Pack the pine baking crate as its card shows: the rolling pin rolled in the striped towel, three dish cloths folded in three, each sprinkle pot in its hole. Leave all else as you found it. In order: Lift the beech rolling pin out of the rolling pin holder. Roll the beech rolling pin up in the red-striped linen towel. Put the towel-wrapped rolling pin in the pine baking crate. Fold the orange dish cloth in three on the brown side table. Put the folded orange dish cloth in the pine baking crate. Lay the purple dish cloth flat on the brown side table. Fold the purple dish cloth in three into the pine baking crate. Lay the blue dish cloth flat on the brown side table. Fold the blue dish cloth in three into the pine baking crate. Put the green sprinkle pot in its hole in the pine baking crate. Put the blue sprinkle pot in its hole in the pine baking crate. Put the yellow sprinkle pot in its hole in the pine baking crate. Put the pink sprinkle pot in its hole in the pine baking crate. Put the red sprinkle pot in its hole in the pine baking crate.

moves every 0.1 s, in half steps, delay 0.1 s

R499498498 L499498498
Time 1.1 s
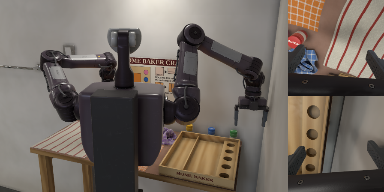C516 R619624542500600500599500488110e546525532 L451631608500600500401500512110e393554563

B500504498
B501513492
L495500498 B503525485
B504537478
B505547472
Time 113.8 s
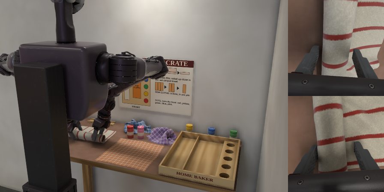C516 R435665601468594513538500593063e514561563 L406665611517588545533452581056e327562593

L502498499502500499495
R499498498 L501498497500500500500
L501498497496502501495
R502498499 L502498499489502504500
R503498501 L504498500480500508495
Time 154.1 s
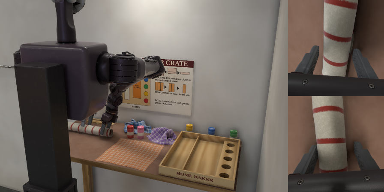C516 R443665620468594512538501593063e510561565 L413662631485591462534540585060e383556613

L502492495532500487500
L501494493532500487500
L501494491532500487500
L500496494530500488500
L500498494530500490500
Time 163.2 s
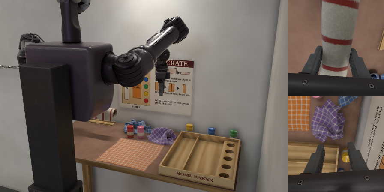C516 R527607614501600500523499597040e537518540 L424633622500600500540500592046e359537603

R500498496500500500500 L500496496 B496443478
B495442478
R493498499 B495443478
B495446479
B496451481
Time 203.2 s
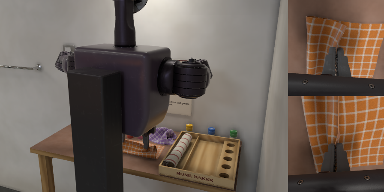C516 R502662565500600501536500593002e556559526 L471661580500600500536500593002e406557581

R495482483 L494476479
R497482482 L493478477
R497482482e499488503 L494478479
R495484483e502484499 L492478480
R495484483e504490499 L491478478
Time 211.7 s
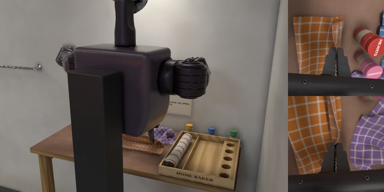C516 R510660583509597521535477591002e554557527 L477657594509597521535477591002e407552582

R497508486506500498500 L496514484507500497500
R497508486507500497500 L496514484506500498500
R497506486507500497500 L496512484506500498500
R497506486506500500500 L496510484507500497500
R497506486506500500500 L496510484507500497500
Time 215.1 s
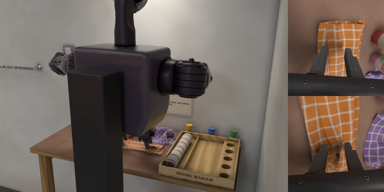C516 R506664574514593534534463587030e556562526 L473664583514593534534463587030e400558577

R494488481496500501500 L498488484496500501500
R494488481494500502500 L496488484497500503500
R495488483494500502500 L496488484494500502500
R495486483493500503500 L497488486493500503500
R495486483493500503500 L495486487493500503500
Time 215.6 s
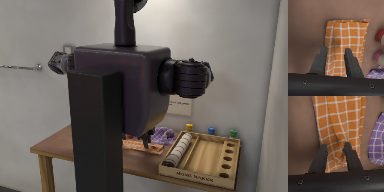C516 R505661570512595530534468588030e557561525 L472661579512595530534468588030e399557577

R496486484493500503500 L497484486493500503500
R496484484493500503500 L497484488493500503500
R496482484493500503500 L497484488493500503500
R496482484493500503500 L498482490493500503500
R497484486494500502500 L498482490493500503500
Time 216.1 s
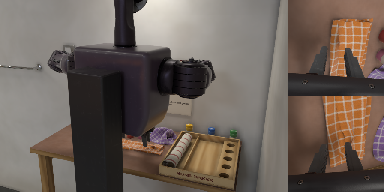C516 R503657566509597523535476590030e559559525 L471657577509597523535475590030e399556577

R497488488496500501500 L499488492
R499492492496500501500 L500492496496500501500
hold
R501498497
hold
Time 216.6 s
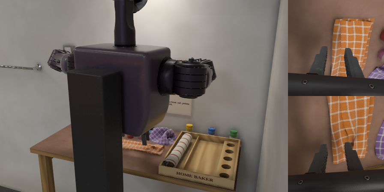C516 R502655564507598520535479591030e560558525 L470655576508598519536479591030e399555577

hold
R503498497500504500505 L499498498501504502505
R505498496498508501500 L497498499501508502500
R511500496497514503500 L495498504499512503500
R516500496497520503500 L494498507495518504500
R520500496495524504500 L493500509495524504500
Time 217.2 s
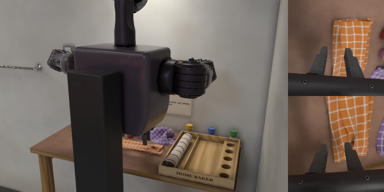C516 R504655564508598518541481589030e560559524 L469655576508598518541480589030e398554577

R520500496494526507500 L491500510495528504500
R520500496496528506500e513502495 L490500508494528507500e498492501
R520500496495528504500e506490500 L490500508494528507500e503488503
R520500496493528505500e504486500 L493500509496528506500
R518500497493528505500e509496496 L495500509496528506500
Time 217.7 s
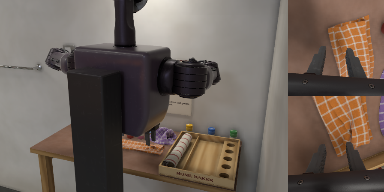C516 R509655564507599511563487576035e564559523 L467655580506599511564488576035e397552576

R514500498496528506500e507502497 L494500507493528505500
R513502499496528506500e509510494 L494500507493528505500
R513500499493528505500e507512495 L496500506496528506500
R511502500493528505500 L499500507496526506500
R510502503495528504500 L498502505494526507500
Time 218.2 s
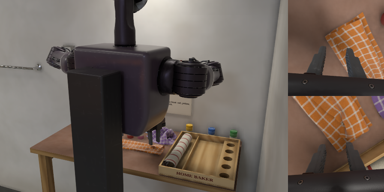C516 R513656564503600504582495556035e567560522 L466656583503600505582495556035e398551577

R505502502496528506500 L500500506495528504500
R503502503497528503500 L501502504497530503500
R503502503498528501500e494494502 L504502505499530503500
R502504506500528500500e490486506 L502504506501528502500
R502504506500528500500 L502504506500528500500
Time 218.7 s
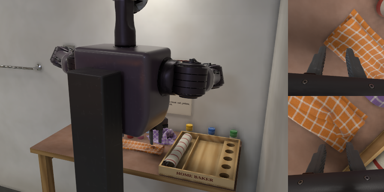C516 R515657565500600500595500532035e567562521 L466657585500600500595500531035e402551579

R502504506500528500500 L504506505500528500500
R504506505503528501500 L506506504502528499500
R504508505503528501500 L506506504502530499500
R504510505500528500500 L506508504500530500500
R502510506500528500500 L506510504500528500500
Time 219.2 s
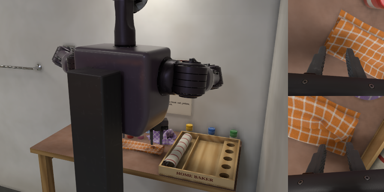C516 R515659568500600500600500504035e566564521 L467659587500600501600500504035e404551580

R500510506500528500500 L505510502500528500500
R500510506500528500500 L506510504500528500500
R502510506500528500500 L508510503500528500500
R500510506500526500500 L509510501500526500500
R500508504500520500500 L509508501500522500500
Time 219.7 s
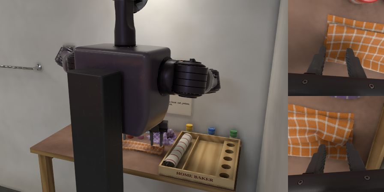C516 R516662570500600500597500477035e564568521 L468662589500600500597500476035e407552581

R501504502502514499500e493500503 L506504500500516500500
R500502500502510499500 L502502499500510500500e503508501
L501500497e497512499
Le500506500
hold
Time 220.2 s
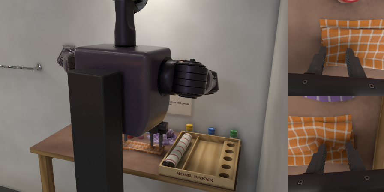C516 R515664572500600500594500465035e563569522 L470664589500600500593500463035e408554582

hold
hold
hold
R499500498501500502493 L501500497
R497504499 L501502497
R497506499500500500500 L503504497
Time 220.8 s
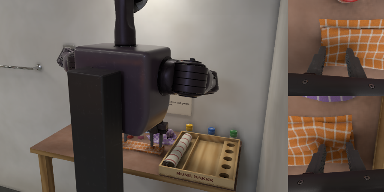C516 R515664572500600500594500465035e563568522 L470664589500600500593500463035e409554582

R495508498 L503506497
R493508499 L503508497
R493508499 L503508497
R494508500 L501508497
R494508500 L501508497
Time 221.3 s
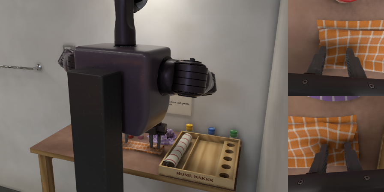C516 R514667572500600500594500465028e560570522 L471666589500600500593500463035e410555583

R495504498 L503506497
R497504497 L503502497
L501500497
hold
hold
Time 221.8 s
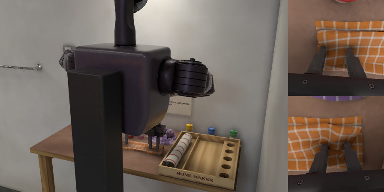C516 R513668573500600500594500465028e559571522 L471668589500600500593500463035e411555583

hold
R501500497
L501500497
R499502496
R499504496 L501500497
L501500497
R501502497 L501502497
hold
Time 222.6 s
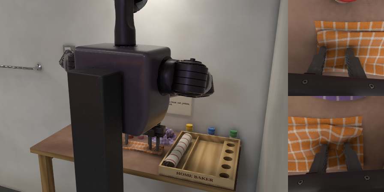C516 R512669573500600500594500465028e558571522 L471669589500600500593500463035e411556583

L499502498
R501502497 L499502498
hold
hold
L501502497
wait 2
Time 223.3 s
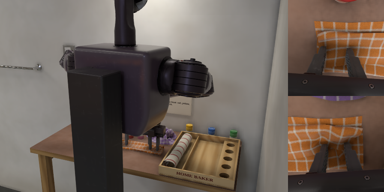C516 R512669573500600500594500465028e558571522 L471669589500600500593500463035e411556583

R503502497500498500519
R505502496
R506502493
R508502493
R508502493
R508502493
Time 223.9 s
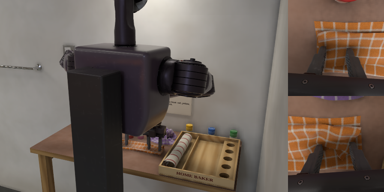C516 R513669572500600500594500466047e559571522 L471669589500600500593500463035e412556583

R508502493
L499502496
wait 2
R505504496
L499504498
hold
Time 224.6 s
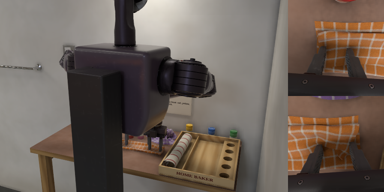C516 R514669572500600500594500466047e560571522 L471669589500600500593500463035e411556583

R505506496
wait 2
R503506497500502500495 L501504497500500500495
R499506498 L505504496
R496506500 L507504495
R494504500498500501495 L509504494
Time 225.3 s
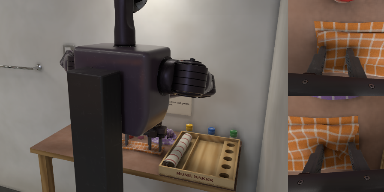C516 R514669572500600500594500465042e560572522 L471669589499600501593501463035e412556583

R491504499 L509504494499500498495
R489506500501500502495 L506504493499500498495
R489504500 L508504493499500498495
R489504500501500502495 L508504493500500500495
R490504502 L509504494500500500495
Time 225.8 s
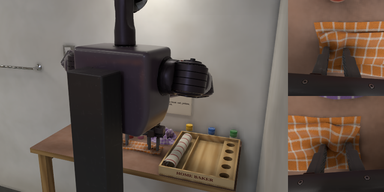C516 R512669573500600500594500465029e558572522 L473669588499600501593501463021e413557584

R490504502500500500495 L510504494499500498495
L509504494499500498495
R495504498501500502495 L505504496499500498495
L503504497499500498496
R501504497500500500495 L500504496500500500497
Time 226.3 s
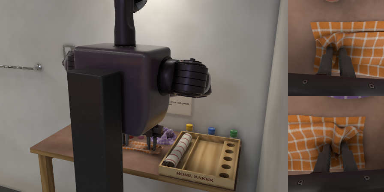C516 R510669573500600501594500465019e556572523 L474669588500600501593501463010e414557584

L500504496500500500497
R503506497498500501495
L501504497499500498497
R503506497500500500497
hold
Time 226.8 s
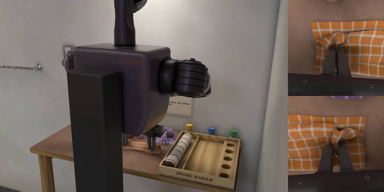C516 R509669574499600500594501465006e556572523 L474669588500600501593500463002e414557584

R503506497500500500497
hold
L501504497500500500504
R503504497 L503502497
R503502497 L503500497
R503496497500500500504 L501494497
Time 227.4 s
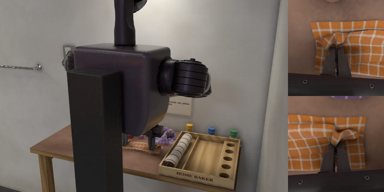C516 R510669574499600500594501465003e556572523 L474669588500600501593501463002e414557584

R502488495 L501486497
R500482496 L500480496
R500476496 L500476496
R500476496 L501476497
R501480497 L501478497
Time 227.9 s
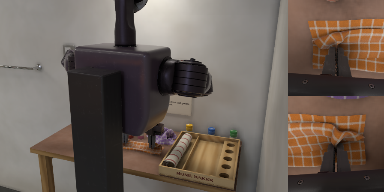C516 R510666573499600500594501465004e558571523 L474666587500600501593500463002e413555584

R502484499 L499484498
R501488497 L499490498
L501494497
R501498497
R501498497
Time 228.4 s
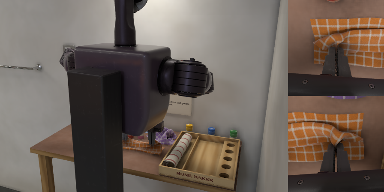C516 R510662573499600500594501465004e558569523 L474662587500600501593500463002e411554583

hold
hold
R500502496 L501500497
R500504496 L501504497
R501508497 L499508498
R501512497499500498500 L499512498
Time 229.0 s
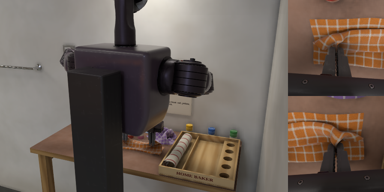C516 R510663573499600500594501465004e558569523 L474663587500600501593500463002e412554583

R501514497 L499516498
R499516498 L499518496
R499514496 L500516496
R500512496 L501514497
R500510496 L501510497
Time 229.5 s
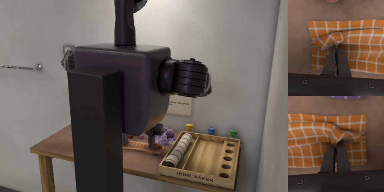C516 R510667573500600500594500465004e556571523 L474668588500600501593500463002e413556584

R501506497
L499500498
L499500498
hold
R500498496
L501498497498500501500
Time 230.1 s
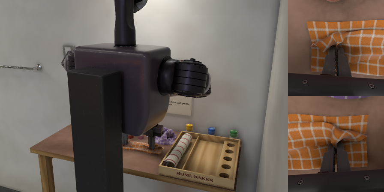C516 R510669573500600500594500465004e556572523 L474669588500600501593500463002e413557584

R501500497 L501500497
hold
R501502497
L499500498
R500502496 L499502498
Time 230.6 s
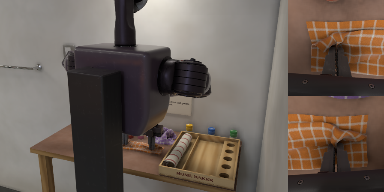C516 R510669573500600500594500465004e556572523 L474669588500600500593500463002e414557584

hold
R501500497
hold
hold
R503500497500502500540 L499500498502500499535
R507500495500502500540 L497500499
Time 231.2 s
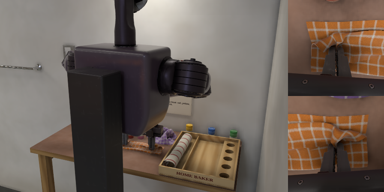C516 R510669573500600500594500465004e556572523 L474669588500600500593500463002e414557584

R512500493500500500540 L494500500
R514500492500500500540 L492500501
R514500492500500500540 L491500499
R512500493500500500534 L491500499
R512500493 L490502502
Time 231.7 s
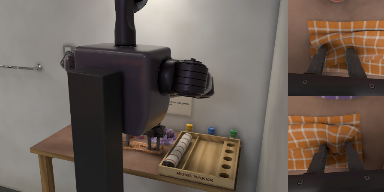C516 R513669572500600500594500465040e558573522 L473669588500600500593500463037e412557583

R512500493 L490502502
R512500493 L489502500
R509500494
L496502500
R501500497500500500497
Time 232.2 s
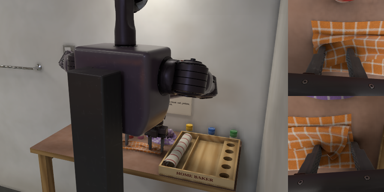C516 R515669571500600500594500465052e561573521 L471669589500600500593500463037e410557583

R501500497499500498496
R501500497499500498490
R501500497500500500509
R501500497500500500490
R500500496500500500509
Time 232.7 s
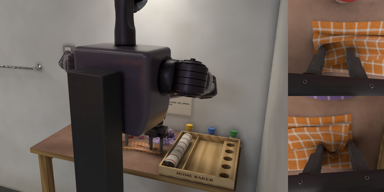C516 R515669571500600500594500465043e561573521 L471669589500600500593500463037e410557583

hold
R501500497
hold
hold
hold
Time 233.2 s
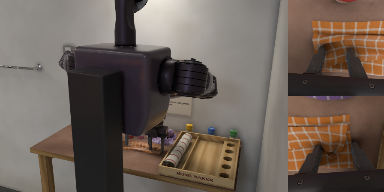C516 R515669571500600500594500465052e561573521 L471669589500600500593500463037e410557583

R499494498500498500490 L497498499500498500497
R499486498500496500490 L497492499500496500500
R501476497500494500490 L499482496500494500500
R503468497502492499500 L500472496500492500508
R502470495500486500485 L499472496500486500500
R502476495500480500500 L499478496500478500500
